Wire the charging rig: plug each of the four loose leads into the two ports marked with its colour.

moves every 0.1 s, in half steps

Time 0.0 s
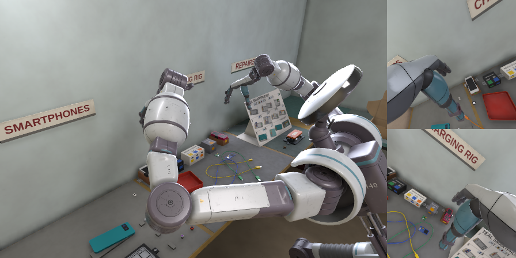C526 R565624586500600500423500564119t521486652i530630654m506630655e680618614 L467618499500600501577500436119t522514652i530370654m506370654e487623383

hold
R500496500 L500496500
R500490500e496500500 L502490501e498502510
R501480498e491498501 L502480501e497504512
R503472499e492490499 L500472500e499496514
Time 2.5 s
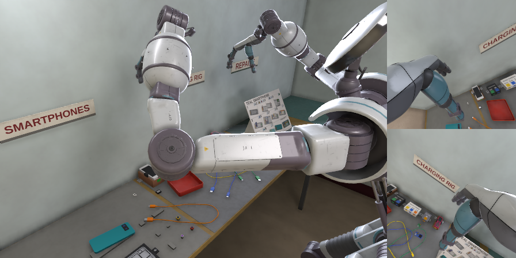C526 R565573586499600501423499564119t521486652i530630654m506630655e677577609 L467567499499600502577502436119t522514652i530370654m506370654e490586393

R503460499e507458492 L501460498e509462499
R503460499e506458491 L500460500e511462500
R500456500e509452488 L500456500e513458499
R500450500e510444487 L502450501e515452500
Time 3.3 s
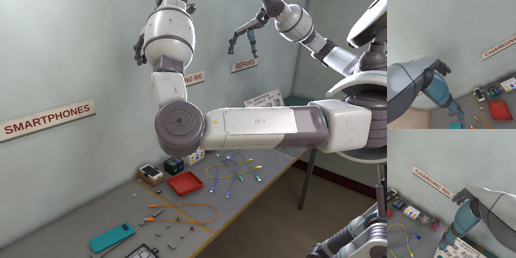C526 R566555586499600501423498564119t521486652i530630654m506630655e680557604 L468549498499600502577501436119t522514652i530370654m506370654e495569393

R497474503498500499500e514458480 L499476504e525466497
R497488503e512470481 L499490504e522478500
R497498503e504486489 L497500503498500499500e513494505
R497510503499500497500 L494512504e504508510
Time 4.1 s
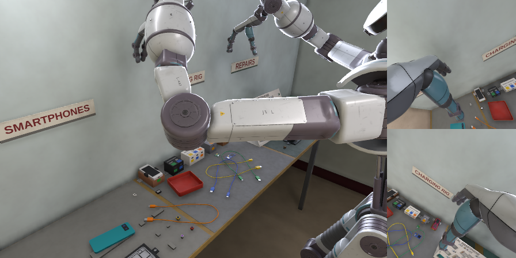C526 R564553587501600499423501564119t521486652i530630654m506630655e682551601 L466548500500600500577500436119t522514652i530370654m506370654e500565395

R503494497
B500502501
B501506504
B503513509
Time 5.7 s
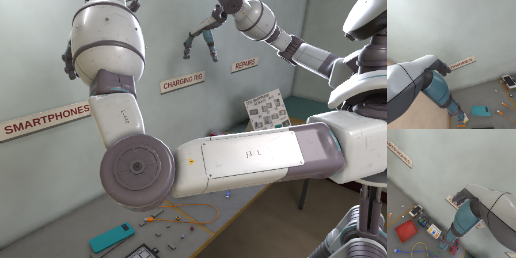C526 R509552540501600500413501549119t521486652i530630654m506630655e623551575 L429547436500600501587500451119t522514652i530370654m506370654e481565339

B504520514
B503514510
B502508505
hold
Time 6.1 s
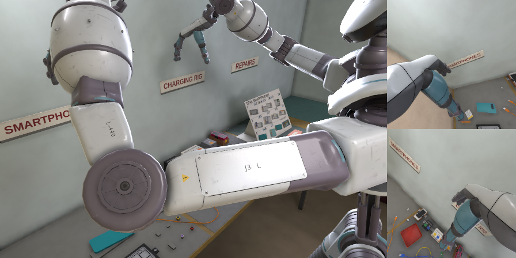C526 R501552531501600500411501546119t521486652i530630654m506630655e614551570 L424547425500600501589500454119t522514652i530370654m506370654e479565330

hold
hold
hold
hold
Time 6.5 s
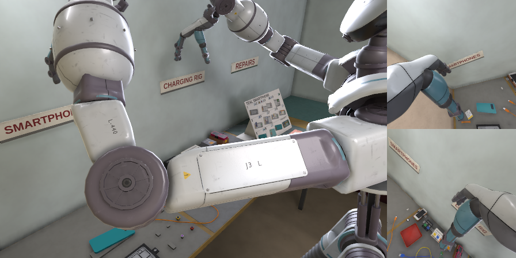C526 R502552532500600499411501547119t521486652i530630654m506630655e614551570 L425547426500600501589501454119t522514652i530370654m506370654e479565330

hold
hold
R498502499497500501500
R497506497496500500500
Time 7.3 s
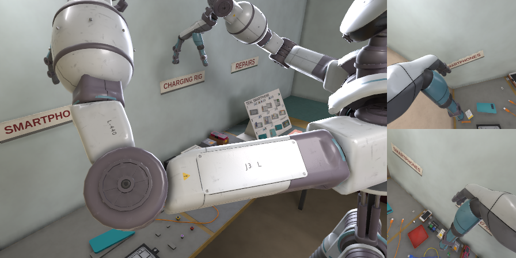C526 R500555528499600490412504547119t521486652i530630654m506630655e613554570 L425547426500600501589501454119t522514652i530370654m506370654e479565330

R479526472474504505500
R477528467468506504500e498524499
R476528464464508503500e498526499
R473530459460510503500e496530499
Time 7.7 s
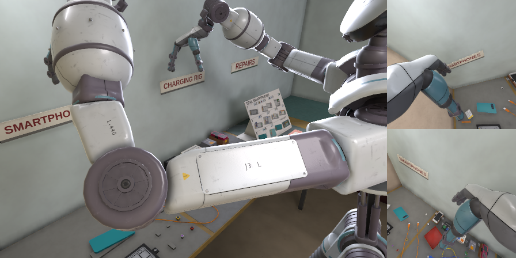C526 R495560521495595470414511549119t521486652i530630654m506630655e612559570 L425546426500600501589501454119t522514652i530370654m506370654e479565330

R472532457455510504500e498540499
R471532454452512502500e498544499
R471528454446514500500e499546497
R469524453442518498500e500548496
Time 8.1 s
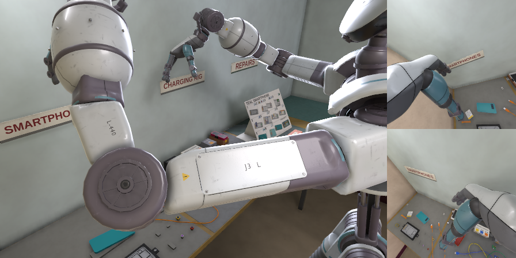C526 R489566510491581442418527550119t521486652i530630654m506630655e611567570 L424547426500600501589501454119t522514652i530370654m506370654e479565330

R468522455439520497500e502552494
R468520457433522495500e503556493
R468518461428524493500e507560494 L500502500
R468512468425526489500e509562493
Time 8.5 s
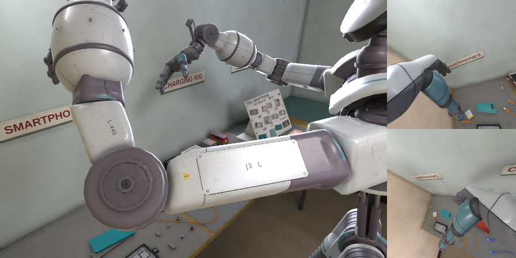C526 R482569500482547414427552544119t521486652i530630654m506630655e611578568 L425547426500600501589501454119t522514652i530370654m506370654e479565330

R467508474420528485500e510562491
R467500480412530482500e515562489
R467492485403532478500e520564487
R471486491398532476500e524562488
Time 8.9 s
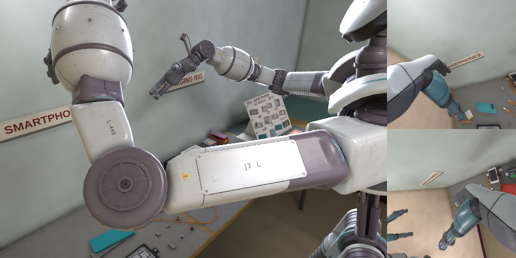C526 R474567495466495406442580517119t521486652i530630654m506630655e614590566 L424547426500600501589501454119t522514652i530370654m506370654e479565330

R477478497395532473500e526556489
R483476504395528471500e529546492
R489474511398524470500e529538492
R493478517398522470500e528532494
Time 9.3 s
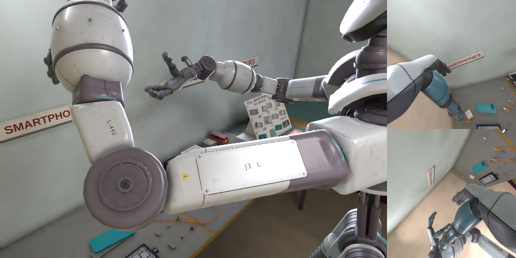C526 R469560496445450433456585472119t521486652i530630654m506630654e619599564 L424547426500600501589501454119t522514652i530370654m506370654e479565330

R497488523399520468500e528530494
R500502528399518466500e528526494
R501512535399516466500e528524494
R504528538400516464500e528524494
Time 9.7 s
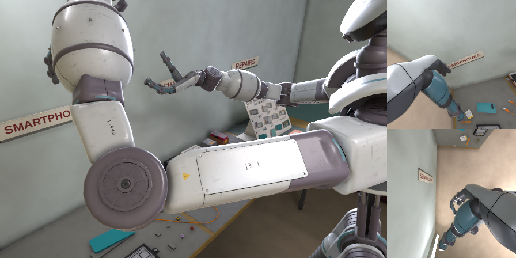C526 R468558504425435485466557425119t521486652i530630654m506630654e624604563 L425547426500600501589501454119t522514652i530370654m506370654e479565330

R506548539400516464500e528526494
R511560537400516464500e528524494
R514574536401516462500e528520494
R520588532403518463500e528520494
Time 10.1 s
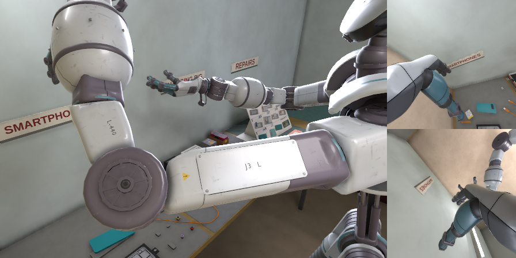C526 R469569514412464532464504407119t521486652i530630654m506630654e630608562 L424547426500600501589501454119t522514652i530370654m506370654e479565330

R524596525406520465500e526518495
R532604517411522464500e526518495
R539608511415524466500e526516495
R545608505419526465500e526512495
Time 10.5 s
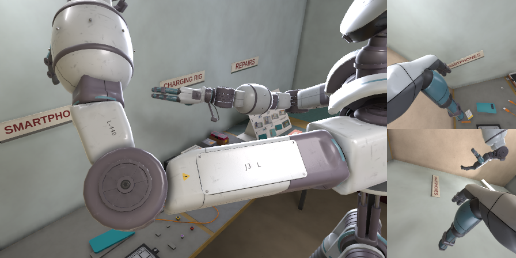C526 R475595520418522553444455431119t521486652i530630654m506630654e635612561 L424547426500600501589501454119t522514652i530370654m506370654e479565330

R553610497423526467500e524510494
R558606491429528467500e523510496
R562606486434530467500e521510496
R565598483440530467500e519510497
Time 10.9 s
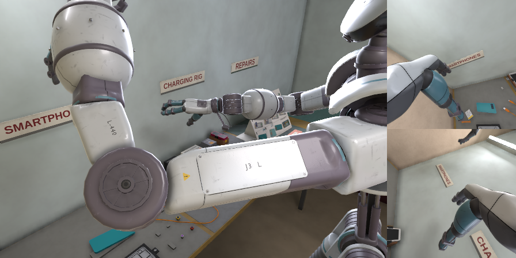C526 R486616519435560546425444466119t521486652i530630654m506630654e640614560 L425547426500600501589500454119t522514652i530370654m506370654e479565330

R568590480445530470500e519508497
R571586479452530470500e517508496
R570574476455530471500e514504497
R570566476462528472500e512504496
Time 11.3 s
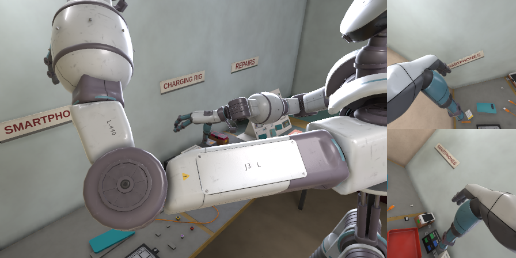C526 R503637514461588527410458507119t521486652i530630654m506630654e645616559 L424546426500600501589501454119t522514652i530370654m506370654e479565330

R567560477467526474500e512506496
R562550480473524476500e510506497
R556542479477522478500e507504499
R551536481480520481500e505502498
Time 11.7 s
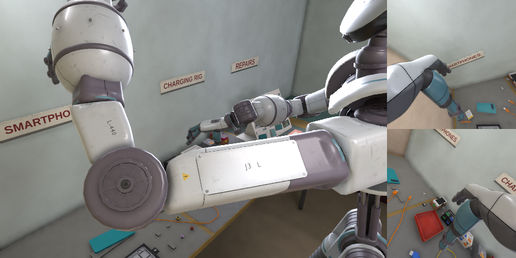C526 R517649509480597513408477530119t521486652i530630654m506630654e648617559 L425547426500600501589500454119t522514652i530370654m506370654e479565330

R545530484483518483500e505502498
R540526486487514484500e505502498
R532520489490512487500e503504499
R523512492493510491500e502502501
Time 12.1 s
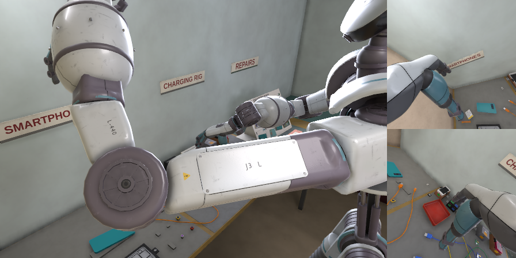C526 R526654505491599505410490542119t521486652i530630654m506630654e649617558 L425546426500600501589501454119t522514652i530370654m506370654e479565330

R515510495496506494500
R505502498
hold
hold
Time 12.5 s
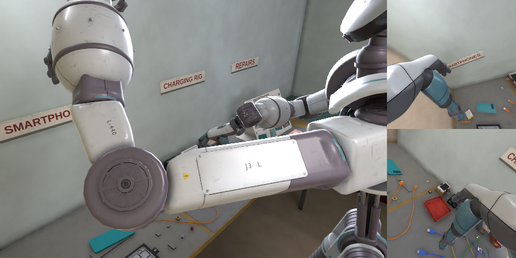C526 R528655505494600503411493545119t521486652i530630654m506630654e649618558 L424547426500600501589500454119t522514652i530370654m506370654e479565330

hold
hold
Ri499500500m500494500
Ri496500500m500465495
Ri494500499m501436471
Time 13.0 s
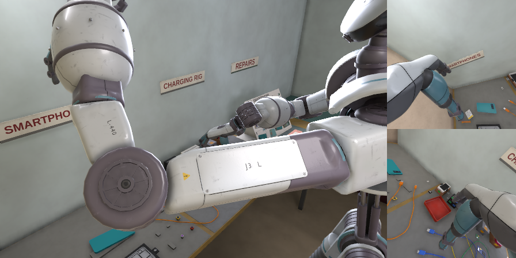C526 R528655505494600503411493545110t521486652i527629653m506604652e649618558 L424547426500600501589501454119t522514652i530370654m506370654e479565330

Ri493500499m502439449
Rm503466449
Rm502489470
hold
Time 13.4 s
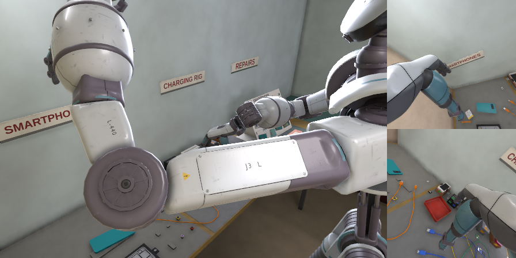C526 R528655505494600503411493545085t522486652i521630653m509555595e649618558 L424547426500600501589501454119t522514652i530370654m506370654e479565330

Rm500499496
hold
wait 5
R502508501t500501500i500492502 L503506493
R502520501t500504501i500488502 L505516483500498500500
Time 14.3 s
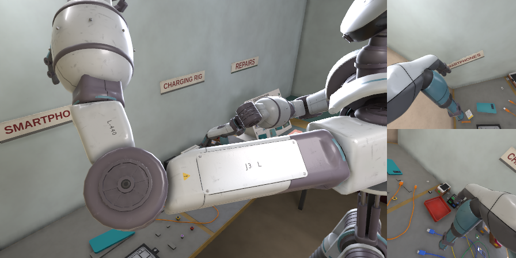C526 R528655505494600503411493545085t522486652i521629653m509554593e649618558 L425547426500600501589501454119t522514652i530370654m506370654e479565330

R501542498t500507501i500487501 L510532465500496500500
R501562498t500509501i500489500 L514544449500494500500
R501582498t500510500i500490500 L519558432500494500500
R500594500t500510500i500490500 L523568421501494498500
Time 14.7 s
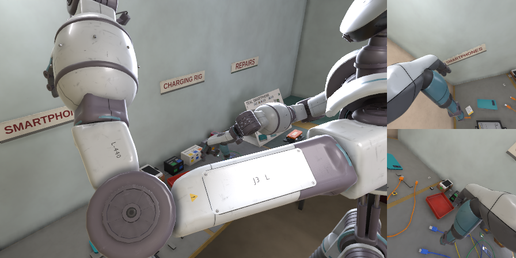C526 R529667505494600503411493545065t522497653i521611654m509554593e652621556 L427555416499600501590501457119t522514652i530370654m506370654e483571319

R500602500t500511500i500490494e514530480 L525574415501492498500
R500604500500502500500t499511500i501490488e512528481 L523574415501492498500
R500592500t500509498i503491485 L523574416499492497500
R500574500t501510491i503492487 L524570419499490497500
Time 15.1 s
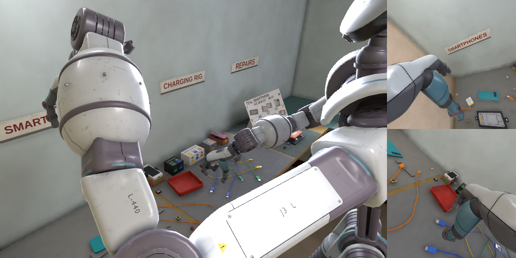C526 R528687505494600503411494545043t521511653i523595642m509554593e654628552 L432570399500600501592501462119t522514652i530370654m506370654e494577298

R503552499t502511484i502492493 L522566429501490498500
R503532499t502510483i501497497 L517556440500490500500
R500514500500500500500t501508489i500497500 L513538458500492500500
R500506500t500506495i500497500 L506524474
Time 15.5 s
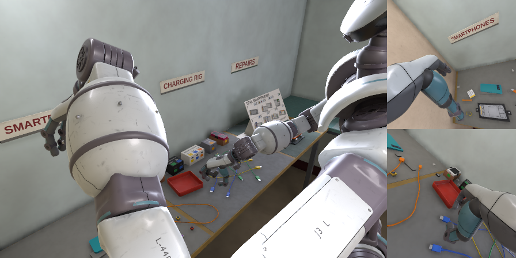C526 R529695504494600503411493545026t524525634i525589635m509554593e655630550 L436582387500600501595501468119t522514652i530370654m506370654e505577283

Rt500502499 L502510490501498498500
Rt500501500 L500504496499498497500
Rt500502500 L500500500
Ri500498499
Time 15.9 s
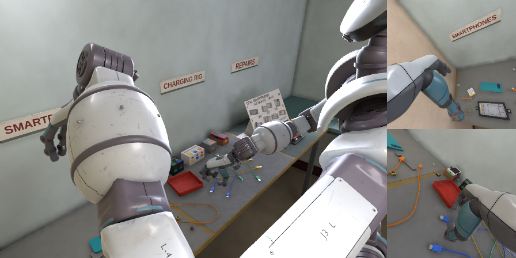C526 R529695505494600503411494545022t524527633i525586635m509554593e655630549 L436583385500600501595500469119t522514652i530370654m506370654e506577282

Rt501506498i501494498m500500498
Rt500502500i500500501m500500501
Ri500502501m500500501
hold
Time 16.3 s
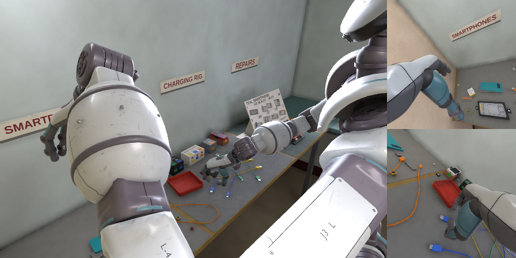C526 R529695505494600503411494545018t524531633i526584635m509554593e655630549 L437583385501600501595500469119t522514652i530370654m506370654e506577282

hold
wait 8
R499508502t500504500i500496500
R500516504500498500500t500505500i500495500
R500530504500496500500
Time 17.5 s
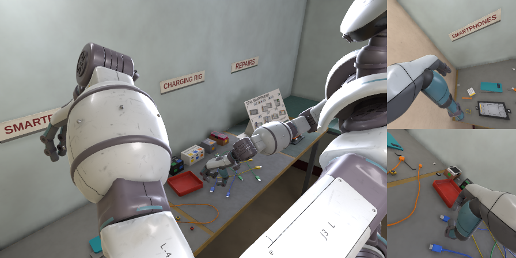C526 R529697505494600503411494545014t524534633i526582635m509554593e656631549 L436583385501600501595500469119t522514652i530370654m506370654e506577282

R501540507t500498500i500499500
R500542504500498500500t501503498i501495498m500500498
R500534504t500498500i500499500m500501500e500506496
R499524502t500502500m500500501e497504497
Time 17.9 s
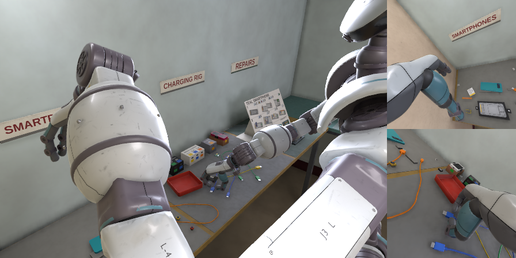C526 R529704506494600503410494543010t524536632i526578634m509554592e656632548 L437583385501600501595500469119t522514652i530370654m506370654e506577282

R499520502t500504499i500496499m500500499e499504497
Rt501510497i502490496m500499496
R501504498t500500501i500502501m500500501
Ri499506502m500500502
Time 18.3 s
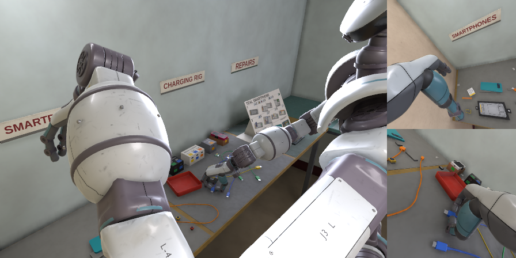C526 R529707506494600503410494543004t525540631i527575634m509554591e656633548 L437583385501600501595500469119t522514652i530370654m506370654e506577282

Rt499495502i498507502
Rt499495502i499502500
R502504501t500501501i501496500
R502506501t500503501
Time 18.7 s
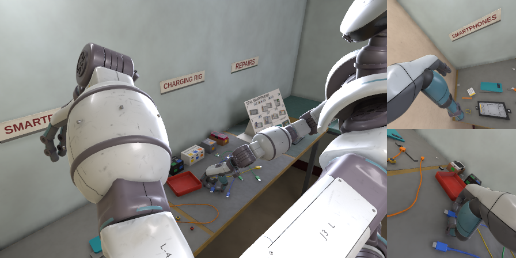C526 R529706506494600503410494543008t524538632i526580635m509554593e656633548 L436583385501600501595500469119t522514652i530370654m506370654e506577282

Ri501495500
Rt500503501i500495500
Ri500495500
Rt500499500i500500499
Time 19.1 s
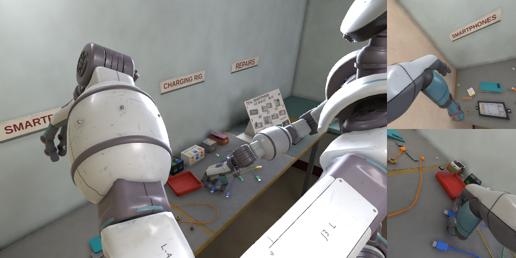C526 R529706506494600503410494543003t524540633i527574636m509554593e656632548 L437583385501600501595500469119t522514652i530370654m506370654e506577282

Rt500501499i500498498m500500497
Rt501503499i501497498m500499496
Rm500500496
Rt501504500i501495499m500500496
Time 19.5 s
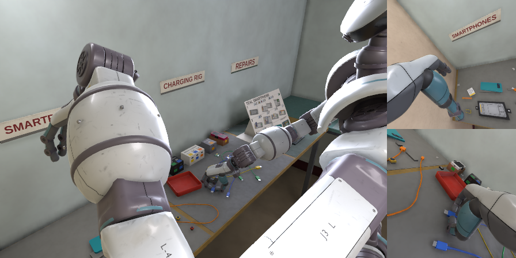C526 R529707506494600503410494543003t524540632i527574634m509554589e656633548 L437583385501600501595500469119t522514652i530370654m506370654e506577282

Rm500500496
Rt500504499m500500496
Rt500505499m500500496
Rm500500496
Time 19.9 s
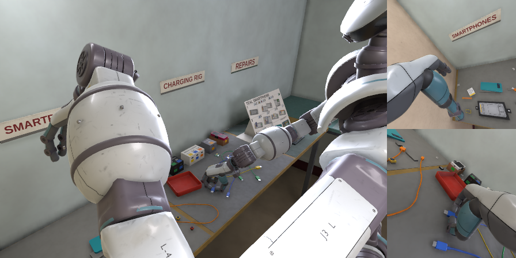C526 R529706506494600503410494543002t524541632i527573635m509554583e656632548 L437583385501600501595500469119t522514652i530370654m506370654e506577282

R500502500m500500496
R500496500
R499480502m500501498
R499462502
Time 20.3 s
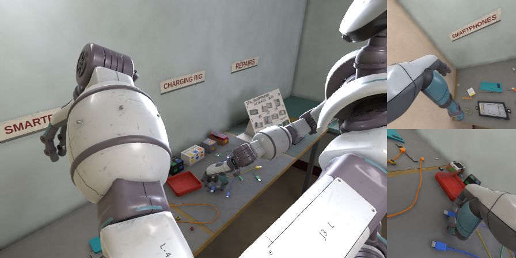C526 R529704506494600503410494543003t524541633i527573635m509555579e656632548 L436583386501600501595500469119t522514652i530370654m506370654e506577282

R500454500
R501462498
R500476500
R499490502
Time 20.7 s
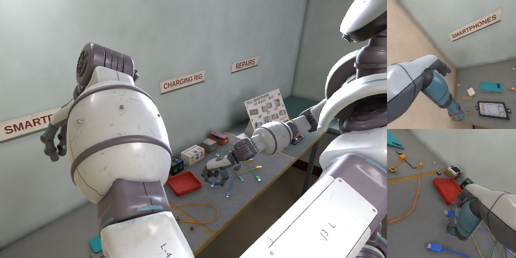C526 R529697506494600503410494543003t524541633i527573635m509555579e656630550 L437583385501600501595500469119t522514652i530370654m506370654e506577282

R500498500
hold
hold
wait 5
R500490504t501508497i501492496m500501500
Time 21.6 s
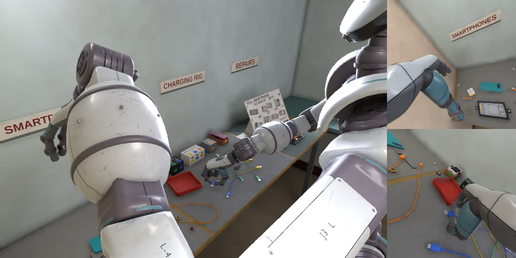C526 R529697506494600503410494543003t524541633i527573635m509555579e656630550 L436583385501600501595500469119t522514652i530370654m506370654e506577282

R501478509500502500500t501510496i501491495
R498468516500512500500i502490495
R497468523500522500500e488500502
R496472526500532500500e483508495 Le501494496
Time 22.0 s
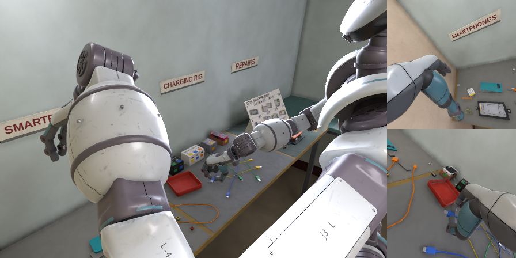C526 R529692509494600503414494550003t524541633i527573635m509556579e656629551 L437583385501600501595500469119t522514652i530370654m506370654e506577282

R495478528501538498500
R494482530501540498500
R496486531501540498500
R497488533501540498500
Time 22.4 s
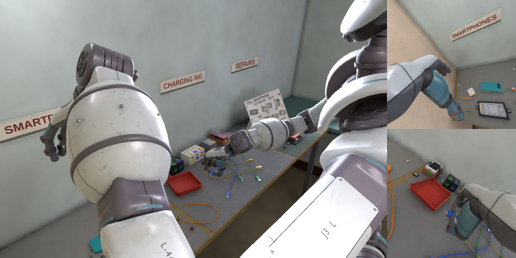C526 R528688515496600504430494571003t524541633i527573635m509556579e652633548 L436583385501600501595500469119t522514652i530370654m506370654e506576282

R494488536501542498500
R495492539501542498500e468522483
R494492541503542499500e467520485
R494494543503540499500e467520485
